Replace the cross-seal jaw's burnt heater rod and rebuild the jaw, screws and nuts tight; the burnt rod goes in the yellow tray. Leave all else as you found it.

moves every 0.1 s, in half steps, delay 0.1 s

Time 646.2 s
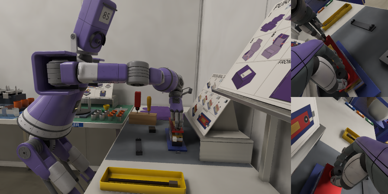C509 R542564459500600500478500402020t517529624i524564625m506564625r490543555e493503435 L545564509500600499530501596021t515471624i524435625m505436625r490457556e490510563

hold
R497498501500502500500
L498498499503502499500
hold
hold
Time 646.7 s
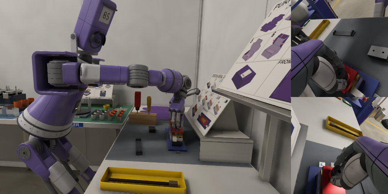C509 R542564458500600500452500412020t517529624i524564625m506564625r490543555e492505442 L545564509500600500555500584021t514471624i524435625m505436625r490457556e494510553

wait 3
L498498499
hold
hold
Rt499511497i499495498m500494498 L498498499500498500500t500491498i499505499m500504498
R497498501500496500500t500499500i500499500m500499500 L498498499500496500500t500499500i500501500m500501500
R497498501500494500500i500501500m500501500 Lt500501500i500499500m500499500
R499498502500488500500t500499500i500502500m500502500 L498498499500492500500t500501500i500498500m500498500
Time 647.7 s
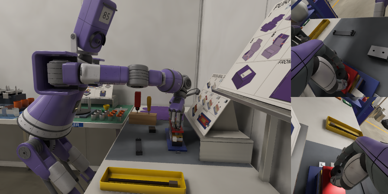C509 R542564459500600500452500412022t517527625i524565625m506564625r490543555e492505442 L545564509500600500554500584022t514472624i524435625m505436625r490457556e494510553

R502500501500456500500t499499500i500502500m500503500 L500500500500458500500t500501500i500497500m500497500
R501500498500418500500t499498500i500502500m500503500 L499500502500420500500t500501500i500497500m500497500
R501498498500396500500t499496500i500504500m500505500r500498504 L499498504500396500500t500502499i500497500m500496500e445490606
R500498500500390500500t499497500i500503500m500503500r500499505 L498498499501390498500r500501501
R500500500500396500500t498498500r500499505 L498498499498394499500t501502500m500497500r500501505e452462572
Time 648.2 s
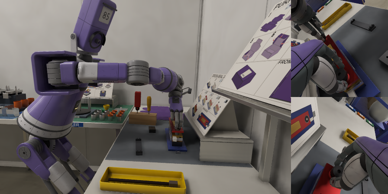C509 R542564459500600500490500400027t517525625i524568625m506568626r490543555e493501430 L545564509500600501519499598028t514475624i524432625m505433625r490457556e488510568

R498500499502410501500r500499506 L498498499496408499500i500499500m501499500r500501505
R498500499502418501500 L500500500498416499500m501499500r500501505
R500500500500422500500r500499504 L500502500498422499500r500501505
R500500500500422500500r500500502 L498500499498422499500r500501504e494484506
R500500500502424501500 L498498499500422500500r500501503
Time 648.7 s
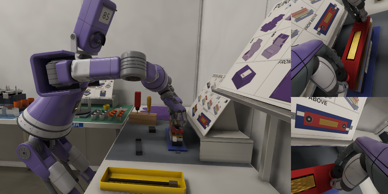C509 R541564459500600500574499433033t515523625i524570625m506570626r490540564e489495411 L545564509499600501433499574033t515477624i524430625m506429625r490459562e480501580

R500500500502416501500r500500501 L500500500500414500500
R501500498500406500500e468496428 L503500499501404498500
R501500498500400500500 L503500499501398498500r500500501
R501500498502402501500 L503498499501400498500
R501502498501406503500e474498457 L502500501500402500500
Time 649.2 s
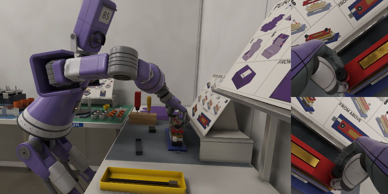C509 R541564459500600499600500506033t515523625i524570625m506570626r490540566e482494394 L544564509500600500400500505033t515477624i524429625m506429625r490460566e483500575

R503500499502416501500 L500500500502412501500
R503498499502426501500 L500500500502424501500e534502438
R503498499502430501500 L500500500502428501500
R504500499502430501500e501544496 L500500500502428501500
R502502501500428500500e507570504 L498502499501426503500
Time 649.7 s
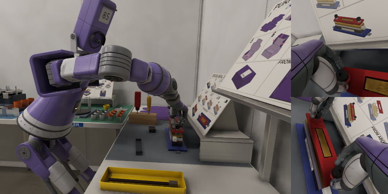C509 R541564459500600499570501572033t515523625i524570625m506570626r490540566e478495388 L545563509501600499424500435033t515477624i524429625m506429625r490460566e492502560

R502500501500424500500e511582517 L499502497501426503500e520494435
R500500500500408500500 L498502499501410503500e521468420
R501502498500394500500t500503500i500498500m500497500 L500500500502396501500t500498500i500502500m500502500e519460407
R502500501500388500500t500506500i500495500m500494500 L502498501503388499500t500495500i500505500m500505500e514474405
R501502503500392500500 L502498501500394500500
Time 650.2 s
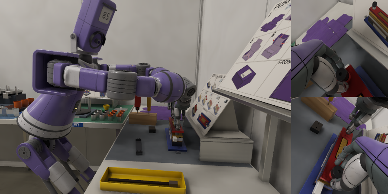C509 R542564458500600500500500600032t515523625i524570625m506570626r490540566e483511396 L544564509500600500491500400032t515477624i524430625m506429625r490460566e498499540

R499498504500426500500t500506500i500495500m500494500 L500496500500428500500t500496500i500505500m500505500
Rt500503499i500499500m500498499 Lt500496500i500505500m500505500
R500500500496530499500t500516495i499494498m500494497r500500498 L500500500501532498500t501492498i499504499m500503499r500500499e499482516
R503500499496580499500t502528490i498489496m500489494r500500497 L500502500500582500500t503482494i499508497m500507496r500500497
R501498498498606499500t502532487i498487495m499487494 L500500500500606500500t504473490i498512495m499511494
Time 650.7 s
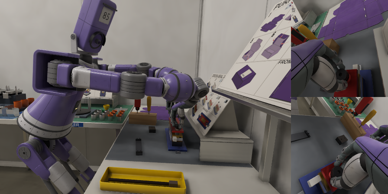C509 R542564459500600501458499591022t516527625i524564625m506564625r490540566e489512410 L545564509500600500534500406023t514473624i524435626m506436626r490460566e498499531

R500498500500614500500t504530488m499486494r500500497 L501500503500612500500t503471489i498515495m499512494r500500497e486460571
R499498502501604498500i498486496m499485494r500500497 L501500503500604500500m499513495r500500497
R499498502501590498500t504529489 L499498502500588500500i498515495
R500498500503582499500r500501497e483458471 L502498501500580500500r500500497
R500498500502580501500 L502498501500580500500r500500497
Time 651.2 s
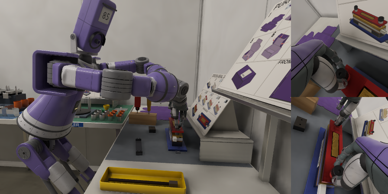C509 R541564458500600499546501589019t514529624i524564625m505564625r490540561e478508388 L544564508500600501446501416020t516470624i524435625m505437624r490460561e495491548

R499498502500578500500e499482497 L502498501499578502500t502473490m501511495
R499500502500580500500t505528489m500486494r500501497 L502500501497580501500t501480494i498511497m501508497r500499497
R500498500500592500500t506527490i497488495m500487494 L500498500498588499500t501479493
R500498500500600500500t507526491 L500498500498598499500t500480493i498510497e458504572
R502498501500602500500t507525491i498488496r500501499 L500500500500600500500m500508497r500499499
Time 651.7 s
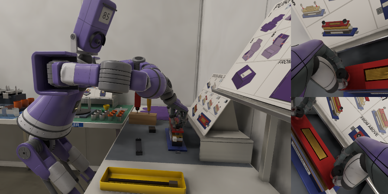C509 R541564459499600500594500535019t513530624i524563625m505564625r490542557e478504387 L545564509500600500403500475020t516471624i524435625m506437625r490459557e488489566

R500498500498598499500t508527490i498487496m500486494e537502565 L499500497499596502500t500479493i499512496e467498548
R501498498498594499500t508529488i498486495m500485493 L499500497497592501500t499480493r499499499
R501498498498582499500 L499500497498582499500t498477492i499514496m500510496r499499499
R499498497497574501500t511529489i497488495e525504563 L499500497498572499500t498474490i498515495m500511495
R499498497499570502500t513528489 L498500495500568500500t496472489i498517495m500511495e501530509
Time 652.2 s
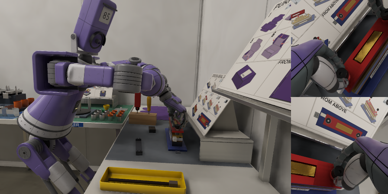C509 R542564459501600501589500455019t510530624i524562625m506565625r490543556e486506402 L545564509500600501416500554020t519471624i524435625m506437625r490457556e480489577

R499498497499572502500t514528489 L498500495500572500500i498517494e504564508
R497498497499576502500e517496567 L496498494500576500500t494472489m500509496e508582501
R497498497497580501500t516528489e515484573 L494498494499580502500t494471488e516582484
R495498496497590501500t518529488m499483492e512474582 L491498495499592502500e531570460
R495498496500606500500e510476594 L491498495499608502500
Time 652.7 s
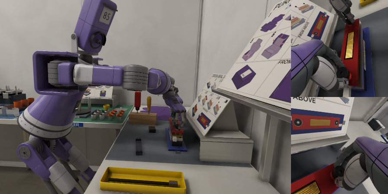C509 R542564459500600500544500410019t507530623i524562624m507566625r490543556e491505418 L546564509501600501463499593018t519470624i524433626m505441624r489457555e482504577

R496498499501612498500t520530488i498487496e505488597 L490500492499614504500i496522493m501508497
R500496500500612500500 L486500493501614504500t500475490i496524492
R497496501500586500500t520531487 L482498496501590503500t505479493i497525492m500503499
R498496499500544500500 L482498502503548503500t510484495i499517495m500501499
R496498501500514500500t519530488m498484494 Lt511491498i499511497m500497501
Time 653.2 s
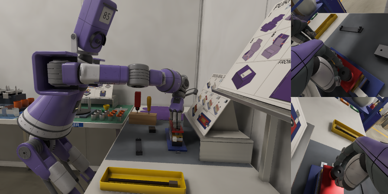C509 R542564458500600500458500409019t510529624i525562624m507564624r490543556e492505440 L547564507502600498549501587002t505460620i523436625m506449621r489457555e494511555

Lt510495499i499508497m500496501
Rt516529489i496489496m498484494 Lt510498500i500507498m500495502
Rt509515496i498494498m499492497 Lt509501501i500505498m500494502r500500501
Rt499500500i500499500m501500500 Lt509502501i500504499m501495502
Rt500499500i501501500m501501500 Lt510502502i500503500r501501503
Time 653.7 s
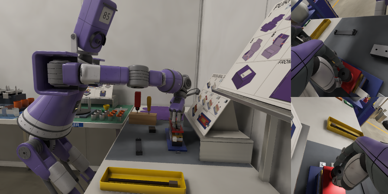C509 R542564458500600500454500411020t513528624i524562625m506565625r490543556e492505442 L546564507502600499555500584010t506464622i523436626m506443623r489457555e495510553

Rt501499500i500502500m501502500 Lt510499501r501501503
R497500501500478500500t501499500i500502500m500502500 Lt511494500i500505499m500502500
R499500502500440500500t501498500i500502500m500503500 Lr500500499
R499498502500408500500t502495500i499506500m500505500r500499504 Lt511497501i500504499m500501500
R499498502500394500500m499503500r500499505e500460420 Lt511499501i500503499m500499500r500500499
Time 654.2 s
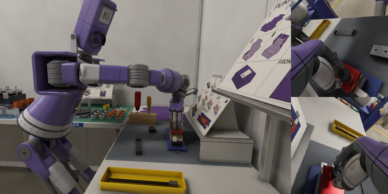C509 R542564458500600500470500405025t512526624i525565625m507567625r490543556e492504437 L546563507502600499555500583012t505465622i524436626m506441624r490458559e495510553

R497498501500388500500t502498500r500499505 Lt507500500i500502499
R497498501500386500500r500499505 L492504510503498503500t502499500i500501500m500501500r500500501
R497498501500386500500t501501500i499501500r500499505e481468407 Lt501500500i500499500m500501500
R497498501500386500500r500499504 Lt501501500i500499500m500499500
R497500501502386501500t501505500i499497500m500496500e469482405 Lt502503501i500498500m500498500
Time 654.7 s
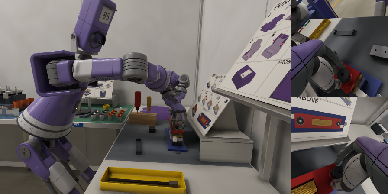C509 R542564458500600500565499424033t514522624i524571625m506571625r490541563e490495415 L545563508501600499555500584013t503465622i524435626m506440625r490458558e494510553

R499500502502384501500i500491500m500495500 Lt503504501i500498500m500497500
R500498500502400501500t500505500m500495500e465494423 L494502504501486503500t506509502i499494500m500492500r500501502
R500498500500440500500t500504500i500496500m500495500 L496502505501444503500t511511502m500490500r500501505
R500500500502492501500t500501500m500499500 L496502505501404503500t513511501i500497499r500501505e449494605
R499502502502552501500t501513496i499494498m500494497r500500499 L496500505499388502500t508505500m500497500r500501505
